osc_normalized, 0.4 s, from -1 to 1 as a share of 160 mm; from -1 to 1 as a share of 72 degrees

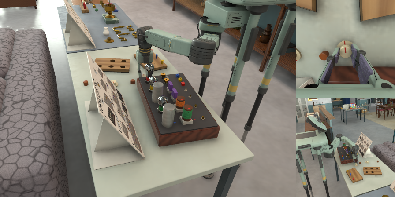R 568 -65 32, 0 0 -100, -99 11 0, 32. Base. Camera 960 1015 727, -29 -75 -60, -94 34 3

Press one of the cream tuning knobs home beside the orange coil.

[0.001, 0.014, 0.511, 0.000, -0.002, 0.007, 0.65, 0.000, 0.000, 0.000]
